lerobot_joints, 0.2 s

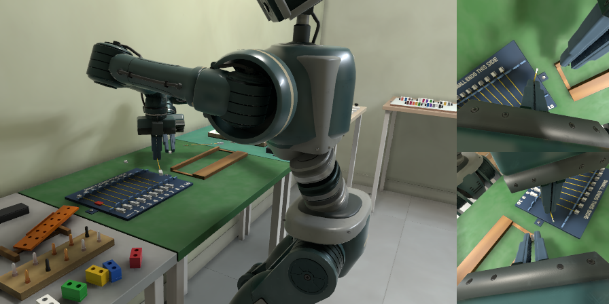R joints 72 26 -79 63 -60 93 -99, 472 -83 72, -51 52 -69, 72 70 0, 8. L joints 99 10 -110 86 100 -73 28, 460 -2 70, 0 0 -100, -71 -71 0, 1. Torso joints 350. Base. Camera -275 868 446, 46 -83 -30, -87 -49 4
{"right_j1.pos": 72.4, "right_j2.pos": 26.5, "right_j3.pos": -78.6, "right_j4.pos": 63.3, "right_j5.pos": -59.5, "right_j6.pos": 93.4, "right_j7.pos": -98.7, "right_grip.pos": 8, "left_j1.pos": 98.7, "left_j2.pos": 10.2, "left_j3.pos": -109.9, "left_j4.pos": 86.2, "left_j5.pos": 100.1, "left_j6.pos": -72.8, "left_j7.pos": 27.8, "left_grip.pos": 1, "t1.pos": 349.5, "forward.pos": 0.0, "left.pos": 0.0, "turn_left.pos": 0.0}

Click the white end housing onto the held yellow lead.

{"right_j1.pos": 72.0, "right_j2.pos": 26.6, "right_j3.pos": -78.7, "right_j4.pos": 66.0, "right_j5.pos": -59.7, "right_j6.pos": 92.2, "right_j7.pos": -97.1, "right_grip.pos": 0, "left_j1.pos": 98.7, "left_j2.pos": 10.2, "left_j3.pos": -109.9, "left_j4.pos": 86.1, "left_j5.pos": 100.1, "left_j6.pos": -72.8, "left_j7.pos": 27.8, "left_grip.pos": 0, "t1.pos": 349.5, "forward.pos": 0.1, "left.pos": -0.1, "turn_left.pos": 0.0}
